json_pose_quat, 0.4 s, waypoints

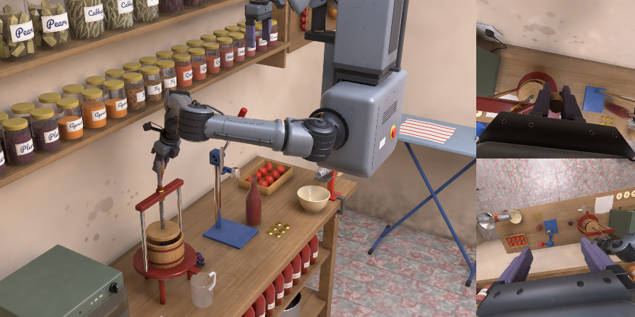R 390 -41 1765, 0 0 -100, 0 100 0, 94. L 640 214 1334, 38 0 -92, -1 -100 0, 24. Base. Camera -548 1627 2267, 47 -77 -44, -85 -52 0
{"right": {"position": [0.390, -0.041, 1.765], "rotation": [0.000, 0.000, -1.000, 0.000], "gripper": 0.094}, "left": {"position": [0.640, 0.214, 1.334], "rotation": [0.000, -0.981, 0.005, -0.195], "gripper": 0.024}, "base": [0.000, 0.000, 0.000]}

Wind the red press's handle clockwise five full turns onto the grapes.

{"left": {"position": [0.556, 0.207, 1.334], "rotation": [-0.002, -0.982, 0.009, -0.186], "gripper": 0.021}}
